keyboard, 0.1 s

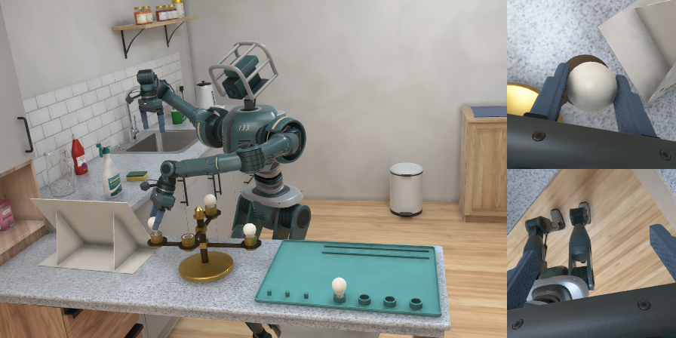R -454 483 2088, 0 100 0, -69 0 72, 110. L -423 744 1703, -40 90 -19, -45 -1 89, 44. Base. Camera 920, -3 32 95, 100 9 0

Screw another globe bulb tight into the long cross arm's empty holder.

L> f3 x4
